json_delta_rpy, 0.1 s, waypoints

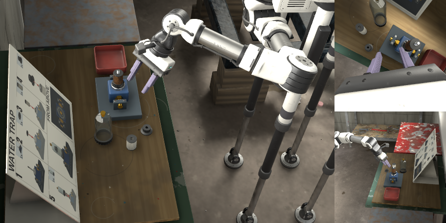R 657 249 132, 44 20 -87, 69 -70 19, 49. Base. Camera 768 1371 1338, -12 -64 -76, -99 9 7

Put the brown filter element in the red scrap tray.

{"arm": {"position": {"x": 7.3, "y": -26.3, "z": 12.7}, "rotation": {"roll": 9.0, "pitch": -4.9, "yaw": -9.0}, "grip": 0.47}, "base": {"forward": -0.3, "left": -0.1, "turn_left": 0.0}}
